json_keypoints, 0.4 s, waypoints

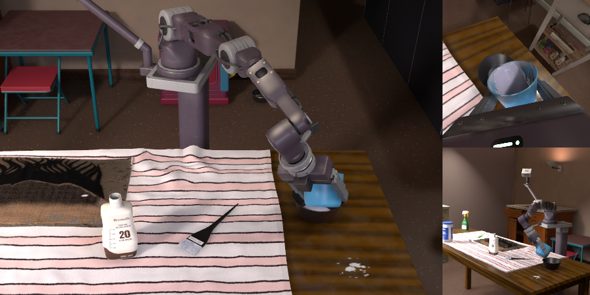R 435 454 121, -45 37 -82, 21 93 30, 86. Camera 1531 483 943, -81 -21 -54, -25 97 1
{"arm": {"points": [488.6, 409.5, 219.5, 423.8, 404.4, 105.6, 446.5, 502.6, 137.4]}}

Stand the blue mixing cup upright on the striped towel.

{"arm": {"points": [479.6, 274.9, 206.1, 391.5, 314.1, 119.5, 449.6, 387.2, 148.8]}}
